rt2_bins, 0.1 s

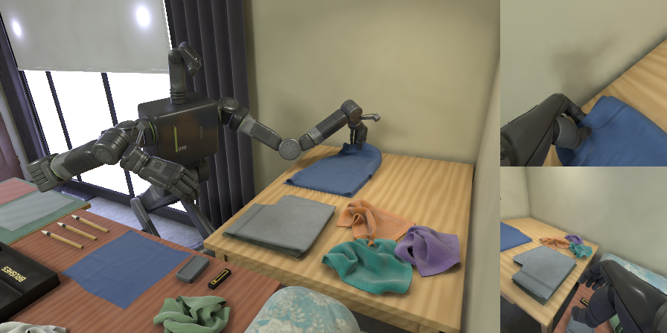R 532 -263 992, -7 42 -90, 88 44 14, 45, tips 15 17 124, 21 77 125, 4 77 125, -13 77 122, -28 79 109. L 449 685 831, 0 0 -100, 26 -97 0, 0, tips 17 -40 124, 23 -56 127, 6 -53 126, -13 -47 122, -28 -49 109. Base. Camera 1296 -636 1413, -72 57 -40, 64 77 -7

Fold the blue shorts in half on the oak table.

0 128 128 128 128 128 128 135 128 128 128 128 128 128 128 128 128 128 128 128 128 128 128 128 128 128 128 128 128 255 128 128 128 128 128 128 128 128 128 128 128 128 128 128 128 128 128 128
